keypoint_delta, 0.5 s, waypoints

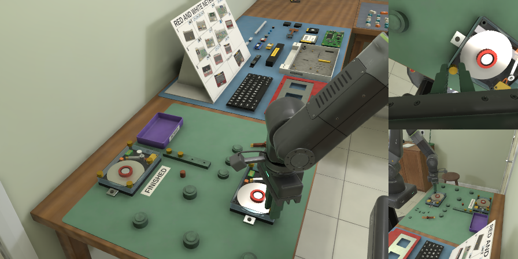R 158 571 489, -1 100 0, -21 0 98, 17. Base. Camera 616, -1 59 81, 100 2 0

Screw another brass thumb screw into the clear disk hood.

R499502500518500502485500497 B500500500
